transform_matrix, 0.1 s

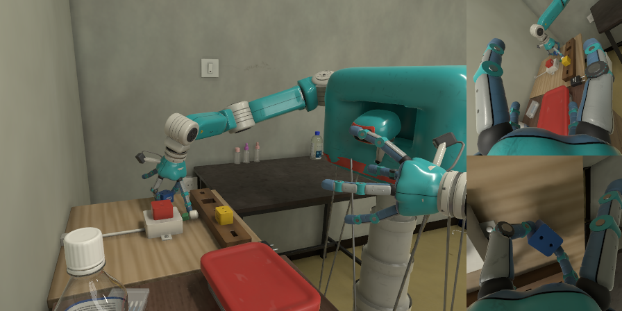R 609 -294 38, 16 -30 -94, -88 -47 0, 40, tips 0 -26 123, 93 0 111, 0 27 123, -95 0 109. L 438 223 224, 27 -96 -7, -96 -27 -4, 126, tips 0 73 123, 73 0 123, 0 -73 123, -73 0 123. Base. Camera 838 573 383, -45 -86 -25, -89 46 1
right matrix: 0.445 -0.881 0.162 0.609 -0.827 -0.474 -0.302 -0.294 0.343 0.001 -0.939 0.038; gripper: 0.040; thumb: 0.000 -0.026 0.123; index: 0.093 0.000 0.111; middle: 0.000 0.027 0.123; ring: -0.095 0.000 0.109
left matrix: -0.015 -0.963 0.270 0.438 -0.078 -0.268 -0.960 0.223 0.997 -0.035 -0.071 0.224; gripper: 0.126; thumb: 0.000 0.073 0.123; index: 0.073 0.000 0.123; middle: 0.000 -0.073 0.123; ring: -0.073 0.000 0.123
base: 0.000 0.000 0.000

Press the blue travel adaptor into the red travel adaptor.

right matrix: 0.445 -0.881 0.161 0.608 -0.827 -0.473 -0.302 -0.295 0.342 0.002 -0.940 0.038; gripper: 0.021; thumb: 0.000 -0.007 0.113; index: 0.091 0.000 0.112; middle: 0.000 -0.001 0.107; ring: -0.090 0.000 0.113
left matrix: -0.015 -0.963 0.270 0.438 -0.077 -0.268 -0.960 0.223 0.997 -0.035 -0.070 0.224
